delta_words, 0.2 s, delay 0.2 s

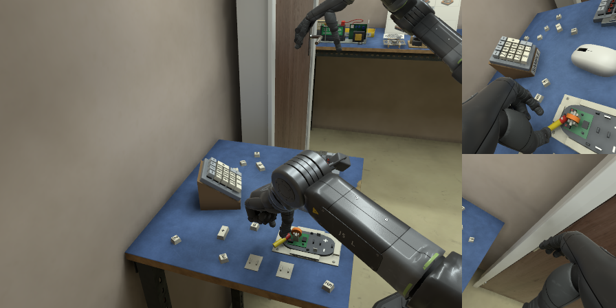R 236 255 1032, 0 100 0, -89 -1 45, 96, tips 15 -12 123, 21 106 124, 4 106 125, -13 107 122, -28 104 102. L 69 502 556, 9 99 5, 50 0 -86, 11, tips 15 -29 124, 16 -65 126, 7 -44 74, -10 -41 66, -21 -39 59. Base. Camera 560, -3 50 86, 100 5 0

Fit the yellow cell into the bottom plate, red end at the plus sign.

R right 0 tipaway 0 L left 4 down 30 near 1 open 1t500500500i500500500m500500500r500500500l500500500 B500500500
